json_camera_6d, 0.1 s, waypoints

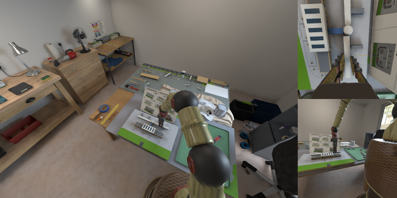R 127 264 1076, 0 68 74, 43 -66 61, 19. Base. Camera 1048, 0 -68 -74
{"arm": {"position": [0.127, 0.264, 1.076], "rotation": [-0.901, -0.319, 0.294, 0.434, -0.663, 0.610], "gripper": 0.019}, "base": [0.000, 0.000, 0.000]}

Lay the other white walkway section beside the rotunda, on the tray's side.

{"arm": {"position": [0.129, 0.264, 1.075], "rotation": [-0.901, -0.319, 0.295, 0.434, -0.663, 0.611], "gripper": 0.010}, "base": [0.000, 0.000, 0.000]}
